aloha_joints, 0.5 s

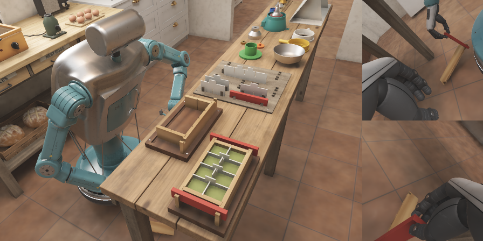R joints 2 28 -35 89 5 -25 19, 297 -179 248, -21 3 -98, 89 41 -18, 7, tips 16 36 124, 25 57 126, 6 58 125. L joints 31 61 -71 120 18 -26 7, 323 171 390, 0 0 -100, -40 92 0, 25, tips 15 -27 125, 24 -67 126, 7 -67 125. Torso joints 13. Base. Camera 1001 -722 1479, -43 64 -63, 85 52 -6
[0.536, 1.061, -1.236, 2.095, 0.313, -0.458, 0.117, 0.26, 0.015, -0.027, 0.125, 0.024, -0.067, 0.126, 0.007, -0.067, 0.125, 0.041, 0.488, -0.611, 1.553, 0.086, -0.442, 0.329, 0.07, 0.016, 0.036, 0.124, 0.025, 0.057, 0.126, 0.006, 0.058, 0.125, 0.013, 0.000, 0.000, 0.000]

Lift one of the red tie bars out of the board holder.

[0.536, 1.061, -1.236, 2.095, 0.313, -0.458, 0.117, 0.26, 0.015, -0.027, 0.125, 0.024, -0.067, 0.126, 0.007, -0.067, 0.125, 0.123, 0.506, -0.647, 1.689, 0.186, -0.794, 0.326, 0.00, 0.019, 0.052, 0.119, 0.022, 0.045, 0.121, 0.005, 0.049, 0.121, 0.013, 0.000, 0.000, 0.000]
